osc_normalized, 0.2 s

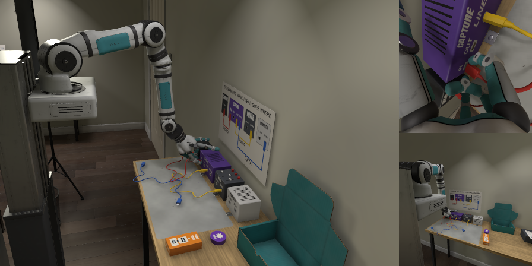R 627 157 49, 63 -1 -78, -63 58 -52, 97, tips 0 -124 124, 24 -9 148, -12 -17 93, -15 21 146, -112 -36 130. Base. Camera 178 -1149 745, 30 88 -37, 95 -30 5

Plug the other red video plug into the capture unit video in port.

[0.000, 0.000, 0.000, 0.000, 0.000, 0.000, -0.22, 0.000, 0.000, 0.000, 0.001, 0.006, -0.006, 0.000, 0.000, 0.000, 0.000, 0.000, 0.000, 0.000, 0.000, 0.000, 0.000, 0.000, 0.000]
